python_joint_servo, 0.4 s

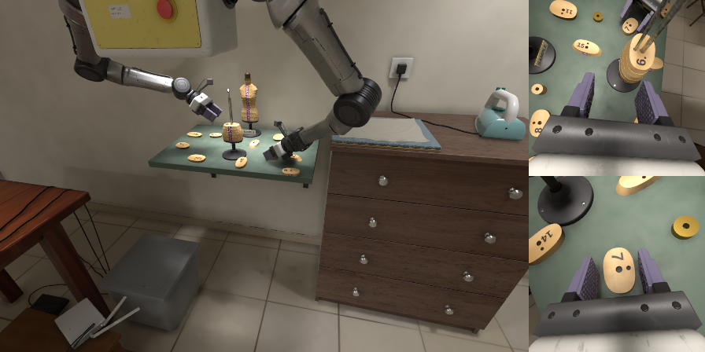R joints 8 43 -60 87 107 -14 97, 355 -171 842, 37 72 -59, 89 -46 0, 55. L joints 39 46 -82 107 85 -28 132, 381 85 991, 5 -78 -62, -100 -6 0, 58. Torso joints 572. Base. Camera -642 -407 1340, 83 23 -51, 25 -97 -3
right.servo_j([0.140, 0.747, -1.039, 1.524, 1.862, -0.253, 1.691])
right.gripper.move(0.055)
left.servo_j([0.689, 0.811, -1.439, 1.860, 1.490, -0.496, 2.302])
left.gripper.move(0.058)
torso.move(0.572)
base.move(0.000, 0.000, 0.000)

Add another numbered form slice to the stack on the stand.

right.servo_j([0.141, 0.742, -1.036, 1.518, 1.864, -0.256, 1.686])
right.gripper.move(0.052)
left.servo_j([0.689, 0.812, -1.439, 1.861, 1.491, -0.496, 2.301])
